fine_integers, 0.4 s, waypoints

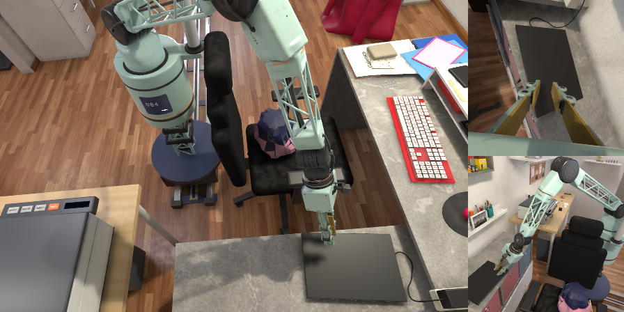R 762 658 780, 48 21 -85, 83 -44 36, 34. Base. Camera 1001 394 1748, -52 -5 -85, 5 100 -8
76178,65820,78000,24540,16168,8207,3356,0,0,0

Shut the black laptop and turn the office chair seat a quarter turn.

74916,63175,87851,25621,14483,8066,10225,-2,0,0
